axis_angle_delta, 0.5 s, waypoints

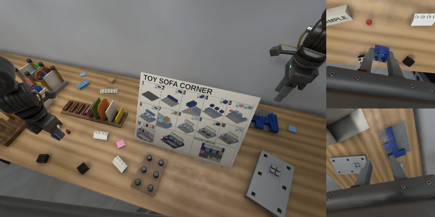R 549 -359 241, 0 0 -100, 93 -36 0, 42. L 378 448 106, 1 1 -100, -29 -96 -1, 31. Base. Head 6 52. Camera 125 8 644, 61 6 -79, 10 -99 0

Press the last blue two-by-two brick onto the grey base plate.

right position: 0.0 0.0 0.0; rotation: 0.88 -0.47 0.07 0.1
left position: 0.1 -17.2 3.4; rotation: -0.01 0.01 -1.00 34.5; gripper: 0.0
base: 0.0 0.0 0.0
